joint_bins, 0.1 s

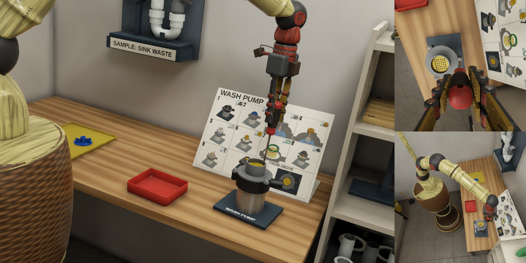R joints 46 37 20 60 0 63 60, 546 -530 294, 0 0 -100, 96 -27 0, 30. Torso joints 309. Base. Camera -635 -738 666, 88 32 -36, 38 -92 11

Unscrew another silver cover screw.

128 128 128 128 128 129 85 41 128 128 128 128
